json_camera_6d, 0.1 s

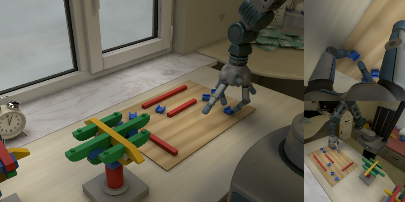R 280 12 1018, -1 86 50, -57 -42 71, 35, tips 0 -27 157, 124 0 139, 0 27 157, -124 0 138. Base. Camera 568, 1 -86 -51
{"arm": {"position": [0.280, 0.012, 1.018], "rotation": [-0.821, 0.279, -0.498, -0.571, -0.421, 0.705], "gripper": 0.035, "thumb": [0.000, -0.027, 0.157], "index": [0.124, 0.000, 0.139], "middle": [0.000, 0.027, 0.157], "ring": [-0.124, 0.000, 0.138]}, "base": [0.000, 0.000, 0.000]}

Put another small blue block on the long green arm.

{"arm": {"position": [0.279, 0.016, 1.022], "rotation": [-0.821, 0.279, -0.498, -0.571, -0.421, 0.705], "gripper": 0.035, "thumb": [0.000, -0.027, 0.157], "index": [0.124, 0.000, 0.138], "middle": [0.000, 0.027, 0.157], "ring": [-0.124, 0.000, 0.138]}, "base": [0.000, 0.000, 0.000]}
